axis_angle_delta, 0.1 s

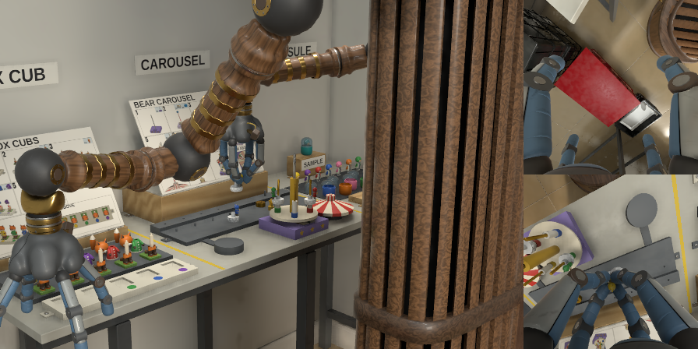R 641 -103 965, 1 0 -100, 90 43 1, 12, tips 0 -15 179, 13 0 179, -1 16 179, -14 1 178. L 249 653 900, 0 0 -100, 0 -100 0, 195, tips 0 110 179, 110 0 179, 0 -110 179, -110 0 179. Base. Camera -886 1140 1487, 73 -63 -25, -65 -76 0

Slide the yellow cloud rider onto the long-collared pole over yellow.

right position: -0.4 -3.3 1.5; rotation: -0.01 0.04 1.00 15.0; gripper: 0.0; thumb: 0.0 1.0 -0.6; index: -1.6 0.0 -0.9; middle: 0.2 -1.5 -0.9; ring: 1.3 -0.1 -0.8
left position: 0.0 0.0 0.0; rotation: 1.00 -0.02 -0.07 0.1
base: 0.0 0.0 0.0
